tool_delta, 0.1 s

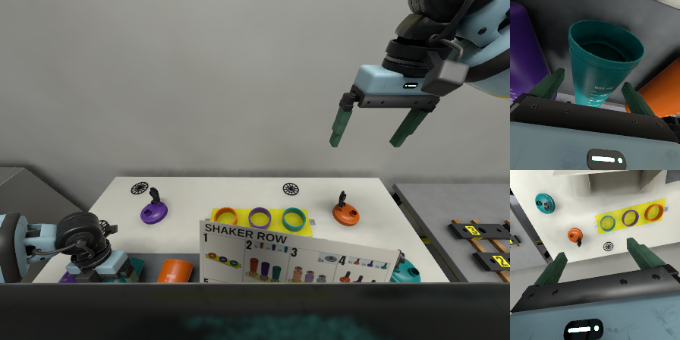R 215 191 273, 0 100 0, -100 0 0, 110. L -390 562 103, 0 95 -32, 100 0 0, 106. Base. Camera 615, 0 71 71, 100 0 0

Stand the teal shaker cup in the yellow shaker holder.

R500500500 L499500523500500500500 B500500500
